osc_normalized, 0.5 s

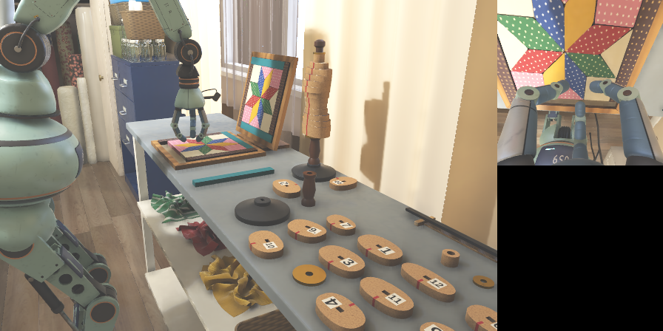R 393 -60 60, -1 -1 -100, -43 -90 1, 36, tips 0 -27 146, 22 13 146, -22 13 146. Base. Camera 22 -1235 394, 41 85 -33, 90 -43 -1

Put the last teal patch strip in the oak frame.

[-0.191, -0.774, -0.002, 0.018, -0.019, -0.092, 0.44, 0.000, 0.000, 0.000, 0.000, 0.000, 0.000, 0.000, 0.000, 0.000, 0.000, 0.000, 0.000]
